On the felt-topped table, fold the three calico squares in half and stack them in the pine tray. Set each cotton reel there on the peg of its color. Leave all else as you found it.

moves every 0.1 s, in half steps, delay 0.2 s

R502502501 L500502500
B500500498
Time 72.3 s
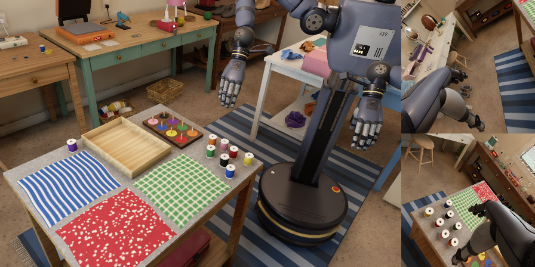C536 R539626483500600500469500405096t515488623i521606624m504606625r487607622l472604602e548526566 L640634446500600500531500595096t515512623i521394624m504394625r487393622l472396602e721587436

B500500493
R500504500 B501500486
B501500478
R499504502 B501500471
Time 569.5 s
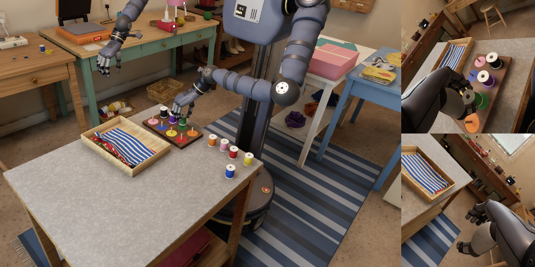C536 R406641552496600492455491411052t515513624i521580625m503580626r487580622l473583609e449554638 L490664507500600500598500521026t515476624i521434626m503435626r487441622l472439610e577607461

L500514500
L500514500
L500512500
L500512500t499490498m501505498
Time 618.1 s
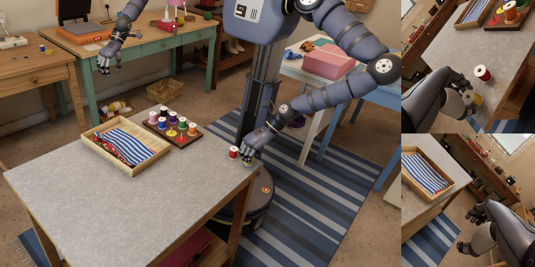C536 R406641552496600492455491411052t515513624i521580625m503580626r487580622l473583609e449554638 L558674458500600500594500535029t515478624i521434625m504435626r487439622l472430610e641576449

Lm501503499
Lt501488498
Lt501488497i499509497
hold
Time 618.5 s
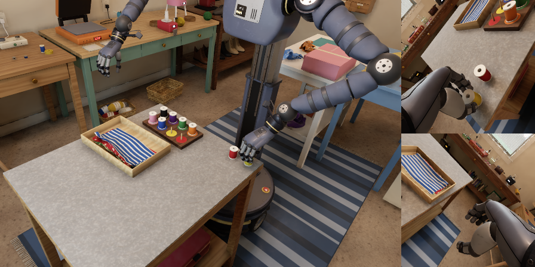C536 R406641552496600492455491411052t515513624i521580625m503580626r487580622l473583609e449554638 L558674458500600500594500535026t515475625i522434626m504433625r487441622l472439610e641576449

Lt502487497i499509497
hold
hold
L500496500t502486497i499510498
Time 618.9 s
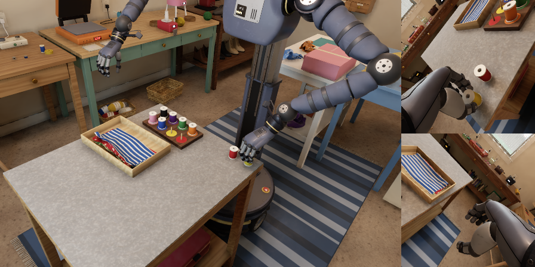C536 R406641552496600492455491411052t515513624i521580625m503580626r487580622l473583609e449554638 L558674458500600500594500535026t515475625i522435626m504434625r487441622l472439610e641576449

L500488500
L500480500i499511497m500504499
L502474501t502485497
L502468501
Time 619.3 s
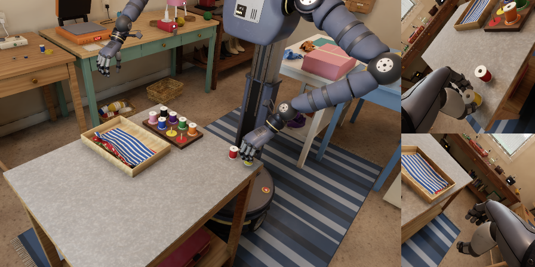C536 R406641552496600492455491411052t515513624i521580625m503580626r487580622l473583609e449554638 L558672458500600500594500535026t515475625i521434626m504434625r487441622l472439610e641575449

L498462499t503484496
L491456502
L483454508
L472458513501502498500i499512497
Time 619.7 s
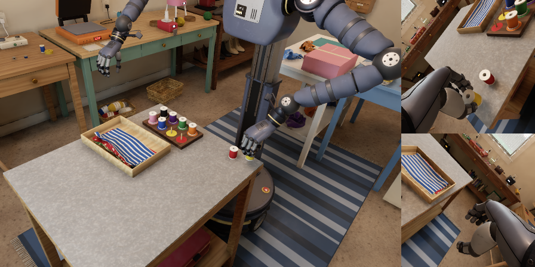C536 R406641552496600492455491411052t515513624i521580625m503580626r487580622l473583609e449554638 L558665458500600500594500535026t515475625i521435626m504434626r487441622l472439610e643571448

L457466520
L446476525500504500500e465514482
L439486527e456524480
L439494527500504500500e449530482
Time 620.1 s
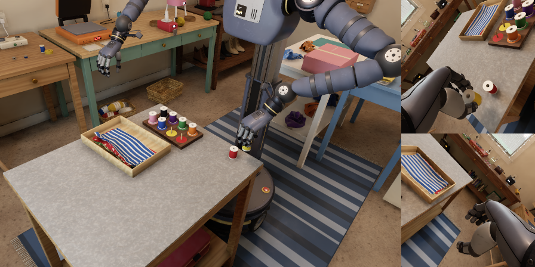C536 R406641552496600492455491411052t515513624i521580625m503580626r487580622l473583609e449554638 L552656461501600500594499535026t516475625i521434626m504434626r487441622l472439610e642570447

L441500527
L439502527500502500500
L439504527500502500500
L439502527499504502500
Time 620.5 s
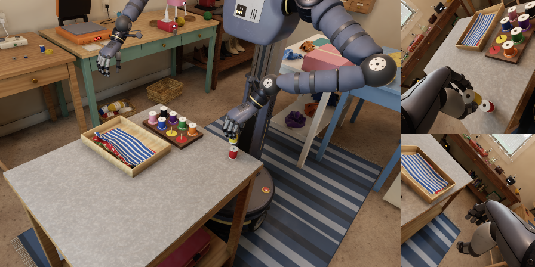C536 R406641552496600492455491411052t515513624i521580625m503580626r487580622l473583609e449554638 L539653467501600500595499532026t516475625i521434626m504434626r487441622l472439610e631577443

L439502527
L439502527500502500500
L439502527500502500500e433522496
L439502527500502500500t501485496i499513496
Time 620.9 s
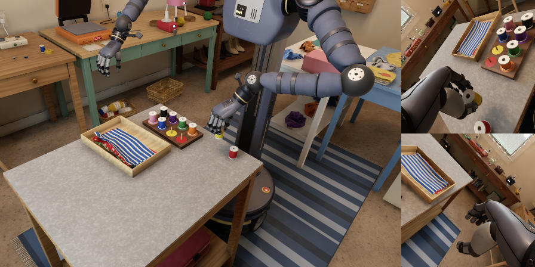C536 R406641552496600492455491411052t515513624i521580625m503580626r487580622l473583609e449554638 L526654473500600500595500530026t516475625i521434626m504434626r487441622l472439610e618585443

L438502529500502500500
L438502529500502500500
L439504527499502502500
L439504527499502502500
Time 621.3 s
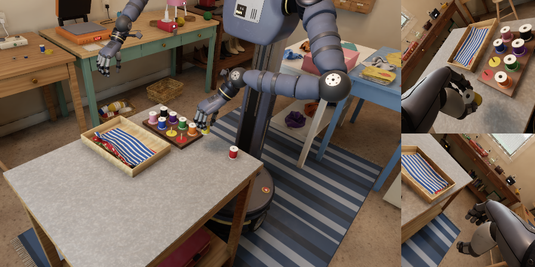C536 R406641552496600492455491411052t515513624i521580625m503580626r487580622l473583609e449554638 L512654479501600500596499529026t515475625i521435626m504434626r487441622l472439610e603591443

L439502527500504500500e433508511
L439502527e433504511
L441504527500502500500e436506514
L443504526499502502500e443506518
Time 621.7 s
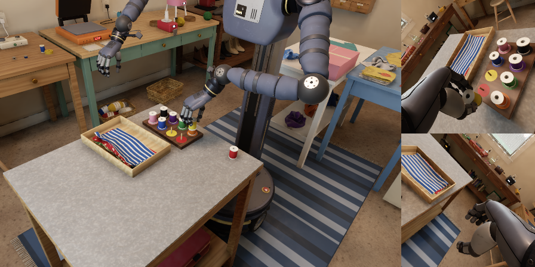C536 R406641552496600492455491411052t515513624i521580625m503580626r487580622l473583609e449554638 L499654485500600500596499527026t515475625i521435626m504434626r487441622l472439610e589595446

L448506523499504502500
L455510519
L462514517500502500500
L472514513
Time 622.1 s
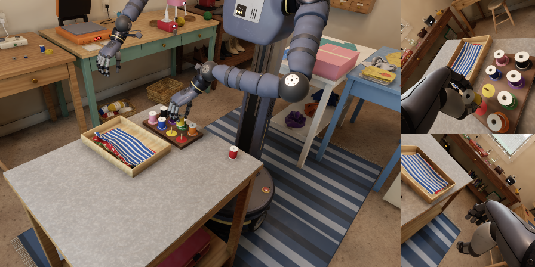C536 R406641552496600492455491411052t515513624i521580625m503580626r487580622l473583609e449553637 L487655491500600500597500525026t515475625i521435626m504434626r487441622l472439610e577597451

L481516509
L488518505
L495518505
L498512501
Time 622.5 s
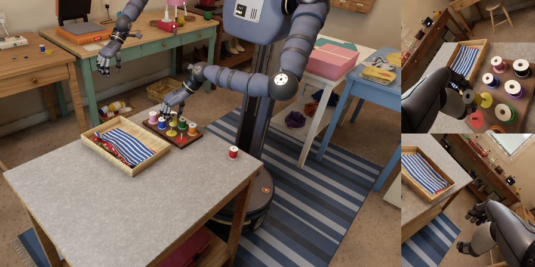C536 R406641552496600492455491411052t515513624i521580625m503580626r487580622l473583609e449553637 L480658494501600500597499524026t515475625i521435626m504434626r487441622l472439610e571599455

hold
hold
hold
L500504500499500502500
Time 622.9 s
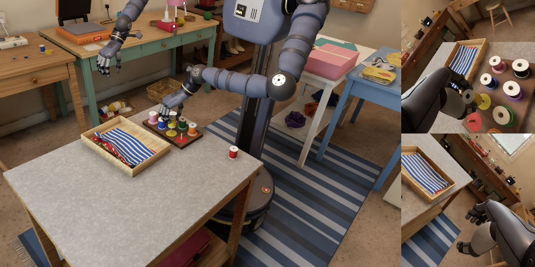C536 R406641552496600492455491411052t515513624i521580625m503580626r487580622l473583609e449553637 L479660494500600500597500524026t515475625i521435626m504434626r487441622l472439610e570599456

L502508501499500504500
L502512501498500506500
L501514502498500508500
L499514502
L500512500
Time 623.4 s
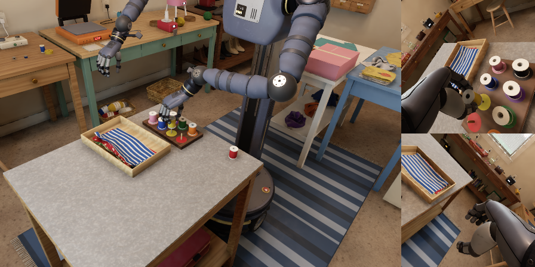C536 R406641552496600492455491411052t515513624i521580625m503580626r487580622l473583609e449553637 L479661494498600500597502524026t515475625i521435626m504434626r487441622l472439610e571600456

L500512500
L500512500
L500512500
L500512500
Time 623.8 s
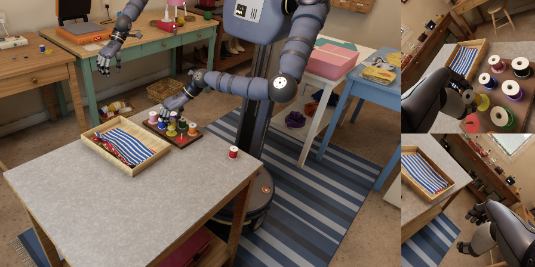C536 R406641552496600492455491411052t515513624i521580625m503580626r487580622l473583609e449553637 L479663495496600499597505524026t515475625i521435626m504434626r487441622l472439610e572602457

L500514500
L500514500
L500512500e497496495
L500512500
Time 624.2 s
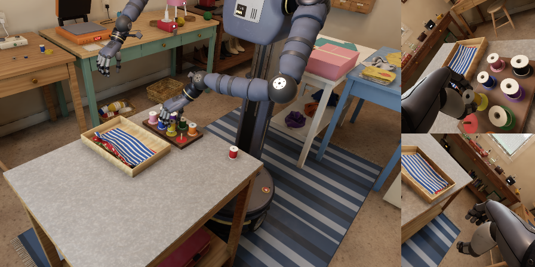C536 R406641552496600492455491411052t515513624i521580625m503580626r487580622l473583609e449553637 L479665495496600499597505524026t515475625i521435626m504434626r487441622l472439610e572603458

L501512498
L500512500
L500512500
L500512500
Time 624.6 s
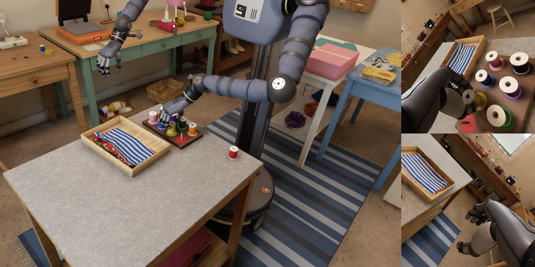C536 R406641552496600492455491411052t515513624i521580625m503580626r487580622l473583609e449554638 L479667495496600499597504524026t515475625i521435626m504434626r487441622l472439610e572603458

L500510500
hold
L500504500
hold
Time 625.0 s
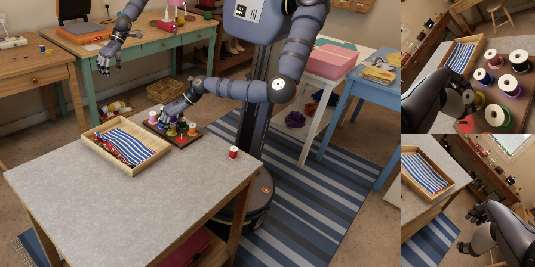C536 R406641552496600492455491411052t515513624i521580625m503580626r487580622l473583609e449554638 L479669495496600499597505524026t515475625i521435626m504434626r487441622l472439610e572604459

Lt502485497i500512496m500503499
Lt501492499i500506499m500501500
Lt500500499i499500500m501500500
Lt500501500i499498500m500498500r500498500l500498500
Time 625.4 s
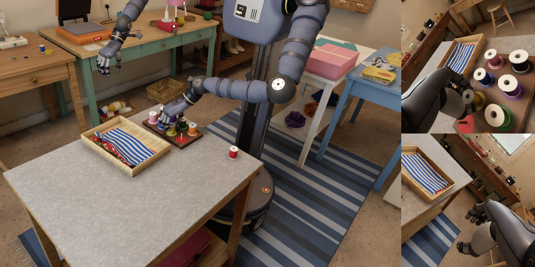C536 R406641552496600492455491411052t515513624i521580625m503580626r487580622l473583609e449554638 L479669495496600499597505524026t515475625i521435626m504434626r487441622l472439610e572604459

Lt500503500i500498500m500497500r500497500l500497500
Lt500503500i500497500m500496500r500495500l500495500
Lt500507500i500491500m500493500r500490500l500488500
Lt500507500i500489499m500492499r500485500l499485500
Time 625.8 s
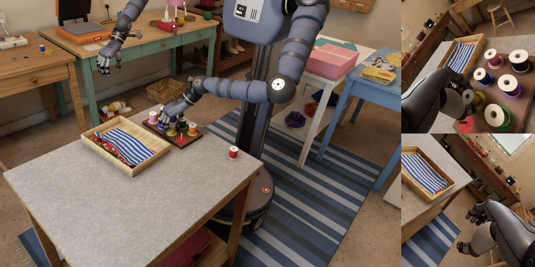C536 R406641552496600492455491411052t515513624i521580625m503580626r487580622l473583609e449554638 L479670495496600499597504524030t515477625i521432626m504432626r487440622l472437610e572604459

Li500492499r500486500l500488500
Lt501502500i500497499r500492500
Lm500499500
hold
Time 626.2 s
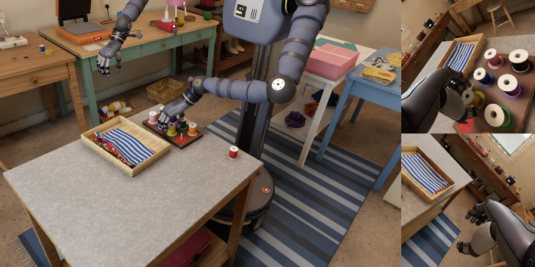C536 R406641552496600492455491411052t515513624i521580625m503580626r487580622l473583609e449554638 L479670495496600499597505524047t514484625i521422626m504423625r487425622l472422610e572604459

Lt500499500
L500498500
L500490500
L500482500
L501476498
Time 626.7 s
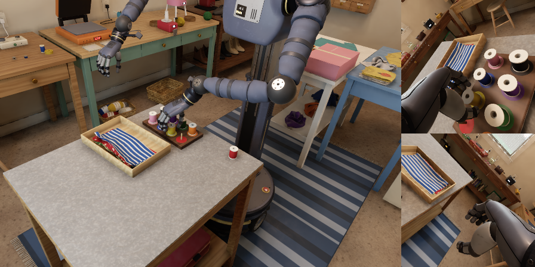C536 R406641552496600492455491411052t515513624i521580625m503580626r487580622l473583609e449554638 L479669495496600499597505524047t515484625i521422625m504422625r487422622l472420610e572604459

L503470497501500498500
L509468496502500494500
L523470492502500492500e505474472
L537476485
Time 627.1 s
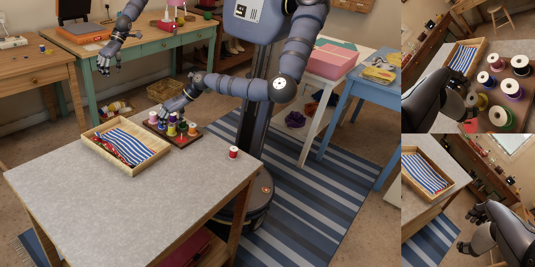C536 R406641552496600492455491411052t515513624i521580625m503580626r487580622l473583609e449554638 L480663494496600499597504524047t515484625i521422625m504422625r487422622l472420610e572601456

L549482480501500496500
L556488476
L559494474
L560500477
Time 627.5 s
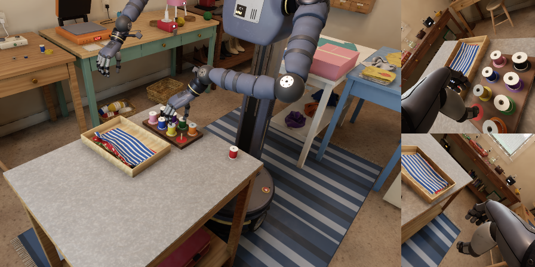C536 R406641552496600492455491411052t515513624i521580625m503580626r487580622l473583609e449554638 L487658492500600500597500524047t515484625i521422625m504422625r487422622l472420610e577598452

L558502476500498500500e556480478
L558504476
L556504476
L558506476
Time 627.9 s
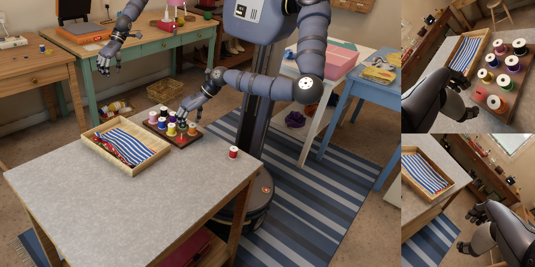C536 R406641552496600492455491411052t515513624i521580625m503580626r487580622l473583609e449553637 L501657485500600500597500525047t515484625i521422625m504422625r487422622l472420610e593595446

L559504474
L559506474
L558506476500498500500
L558506476e556470490
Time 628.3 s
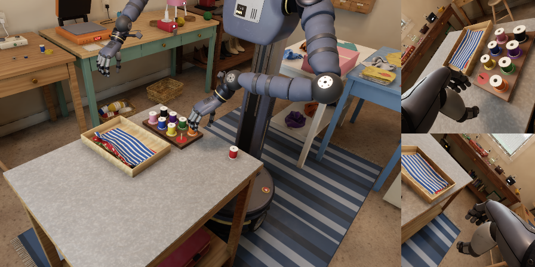C536 R406641552496600492455491411052t515513624i521580625m503580626r487580622l473583609e449554637 L514657480500600500597500525047t515484625i521422625m504422625r487422622l472420610e606591444

L558506476
L557506474
L556510476
L556510476
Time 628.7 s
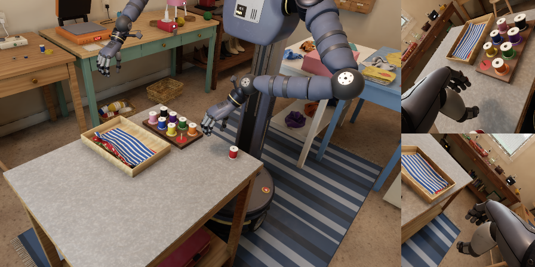C536 R406641552496600492455491411052t515513624i521580625m503580626r487580622l473583609e449554638 L526658475500600500597500526047t515484625i521422625m504422625r487422622l472420610e619585443

L553512479
L546514482500498500500
L537518485
L528518487
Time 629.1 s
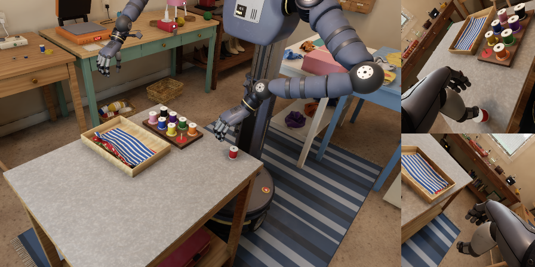C536 R406641552496600492455491411052t515513624i521580625m503580626r487580622l473583609e449554638 L536659470500600500597500526047t515484625i521422625m504422625r487422622l472420610e627581444

L519518491
L512518495
L507514496
L504508499
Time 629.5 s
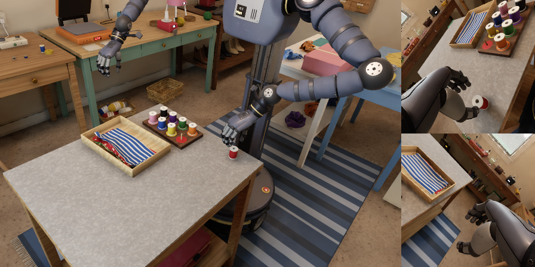C536 R406641552496600492455491411052t515513624i521580625m503580626r487580622l473583609e449554638 L543663467500600500596500526047t515484625i521422625m504422625r487422622l472420610e633579445

hold
hold
hold
L500510500
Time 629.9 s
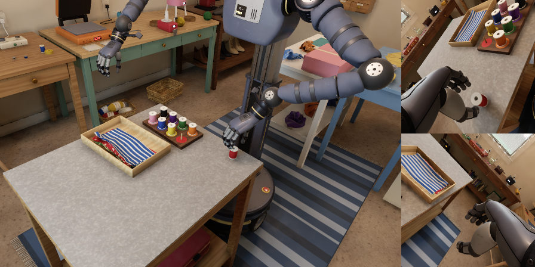C536 R406641552496600492455491411052t515513624i521580625m503580626r487580622l473583609e449554638 L544664467500600500596500526047t515484625i521422625m504422625r487422622l472420610e633579446

L500520500
L500524500
L500522500
L500522500
L499522502e492502498
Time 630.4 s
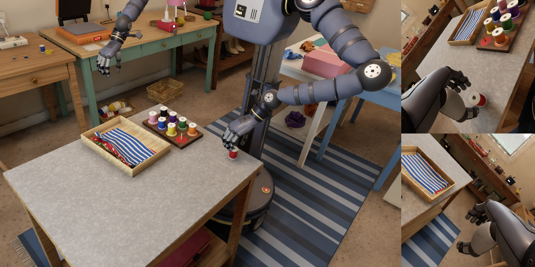C536 R406641552496600492455491411052t515513624i521580625m503580626r487580622l473583609e449554638 L544667467500600500596500526047t515484625i521422625m504422625r487422622l472420610e632581446

L500522500
L500520500
L502518501
L500514500
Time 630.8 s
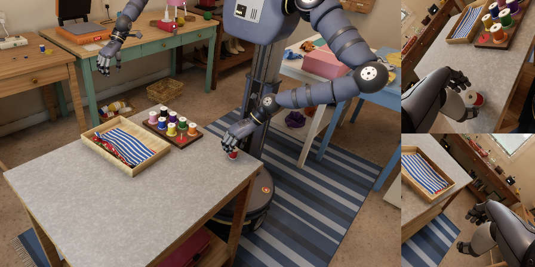C536 R406641552496600492455491411052t515513624i521580625m503580626r487580622l473583609e449554638 L544671467500600500596500526047t515484625i521422625m504422625r487422622l472420610e631583446

L500508500
hold
hold
Lt500495500i500504500m500504500r500505500l500502499
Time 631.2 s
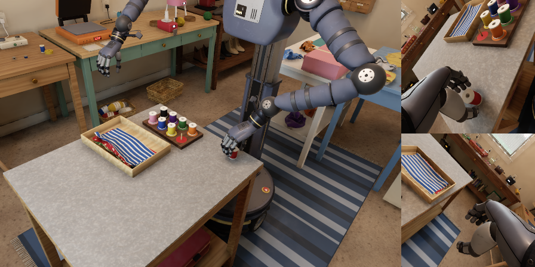C536 R406641552496600492455491411052t515513624i521580625m503580626r487580622l473583609e449554638 L544674467500600500596500526047t515484625i521422625m504422625r487422622l472420610e630584447

Li500505500m500505500l500503499
Lt500495500m500505500r500506500l500504500
Lt500495500i500504500m500505500r500506500l500506500
Lt500496500i500504500m500505500r500506500l500506500
Lt500495500i500504500m500505500r500506500l500505500
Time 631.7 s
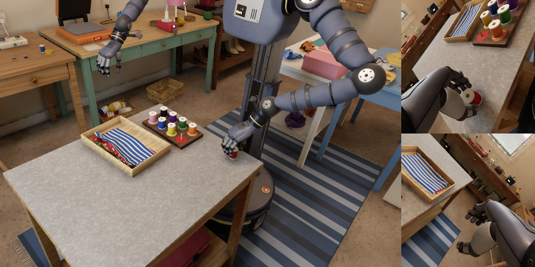C536 R406641552496600492455491411052t515513624i521580625m503580626r487580622l473583609e449554638 L544674467500600500596500526038t515479625i521426625m504427625r487427622l472423609e630584447

Lt500495500i500504500m500505500r500506500l500505500
Lt499500500i500504500m499500500r500506500l500505500
Li500504500m500499500r500506500l500505500
Lt500495499i500501500m500502500r500501500
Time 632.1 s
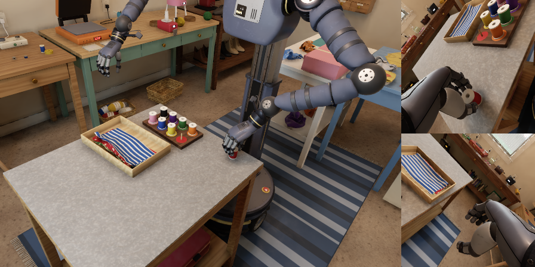C536 R406641552496600492455491411052t515513624i521580625m503580626r487580622l473583609e449554638 L544674467500600500596500526028t516475625i521431625m504432626r487436622l472431609e630584447

Lt501488497i500502499m500504499
hold
Lt501489498i500504499
Li500506499
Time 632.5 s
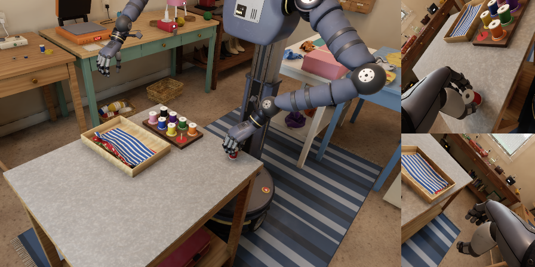C536 R406641552496600492455491411052t515513624i521580625m503580626r487580622l473583609e449554638 L544674467500600500596500526027t515474625i521432625m504432626r487438622l472435609e630584447

Lm501505499
hold
hold
L500496500
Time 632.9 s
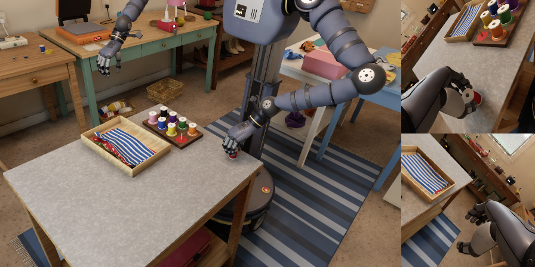C536 R406641552496600492455491411052t515513624i521580625m503580626r487580622l473583609e449554638 L544674467500600500596500526026t516473624i521432625m504432626r487438622l472435609e630584447

L500488500
L500480500
L500474500
L500466500
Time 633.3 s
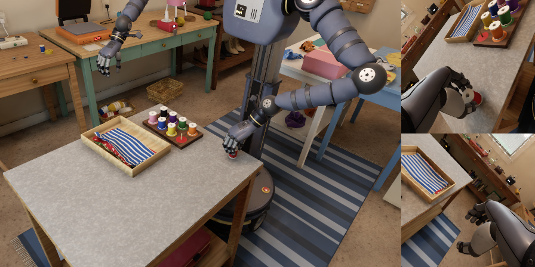C536 R406641552496600492455491411052t515513624i521580625m503580626r487580622l473583609e449554638 L544672467500600500596500527026t516473625i521432625m504432626r487438622l472435609e631583447

L498460501
L489454503
L477452508
L464460511501500498500
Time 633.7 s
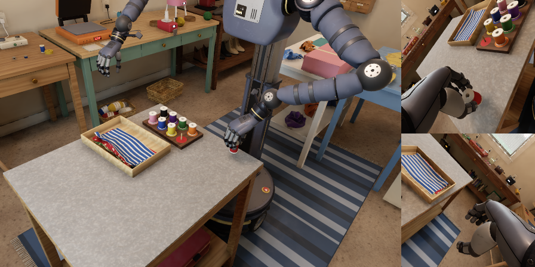C536 R406641552496600492455491411052t515513624i521580625m503580626r487580622l473583609e449554638 L544665467500600500596500527026t516473625i521432625m504432626r487438622l472435609e633579446

L455472515
L446482516e452514485
L443490518500502500500e446516485
L443496518e442520491
